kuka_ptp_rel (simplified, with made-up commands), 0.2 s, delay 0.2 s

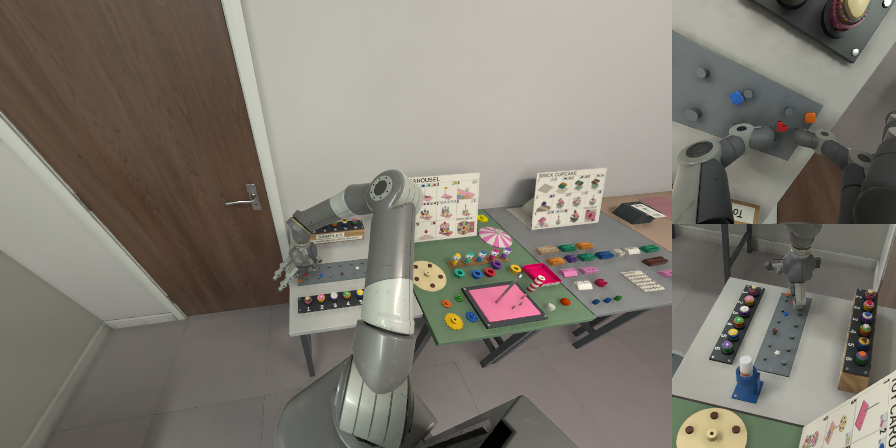R joints 49 55 50 104 -68 57 -78, 589 -99 21, 0 4 -100, 2 100 4, 21, tips 0 -24 158, 30 124 157, 0 20 161, -30 125 157. Torso joints 748. Camera 11 111 825, 64 -41 -66, -54 -84 0

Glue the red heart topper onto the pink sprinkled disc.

PTP_REL {A1 0.04, A2 0.01, A3 -0.07, A4 0.15, A5 -0.05, A6 -0.20, A7 0.14}
GRIP(7.5)
SET_thumb({thumb_x 0.0, thumb_y 3.0, thumb_z -0.7})
SET_middle({middle_x 0.0, middle_y -3.2, middle_z -0.9})
